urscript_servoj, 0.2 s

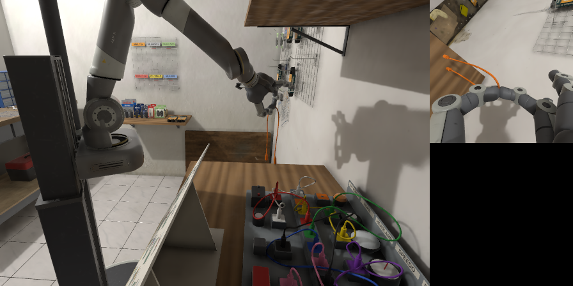R joints 0 11 -20 119 79 36 -117, 690 -72 1146, 77 23 -59, 56 18 81, 0, tips 0 -14 158, 30 95 176, 0 4 161, -30 95 176. Torso joints 770. Base. Camera 87 -882 1336, 37 87 -34, 92 -39 0
servoj([-0.0082, 0.1911, -0.3519, 2.0782, 1.3735, 0.6210, -2.0492])
rq_move(255)
set_thumb([0.000, -0.014, 0.158])
set_index([0.030, 0.095, 0.176])
set_middle([0.000, 0.004, 0.161])
set_ring([-0.030, 0.095, 0.176])
set_torso([0.770])
set_base([0.000, 0.000, 0.0000])

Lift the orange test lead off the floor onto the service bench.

set_thumb([0.000, -0.007, 0.154])
set_middle([0.000, -0.009, 0.153])
